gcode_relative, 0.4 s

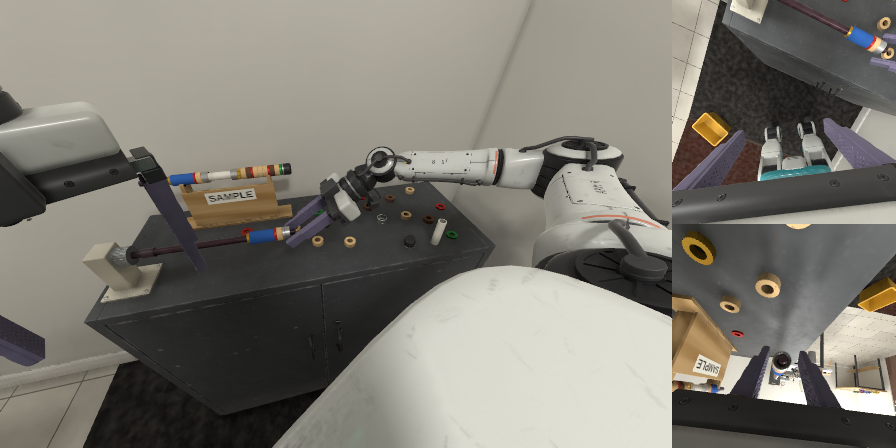R 492 -265 82, 42 69 -59, -86 51 0, 47. L 373 4 249, 0 0 -100, 0 -100 0, 128. Head -44 40. Camera 131 -59 455, 54 -53 -65, -70 -72 0

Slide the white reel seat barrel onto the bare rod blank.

T1 G91 G1 X-58.9 Y-63.6 Z24.2 A-20.4 B5.2 C7.4 S38.0
T2 G91 G1 X0.1 Y0.0 Z0.0
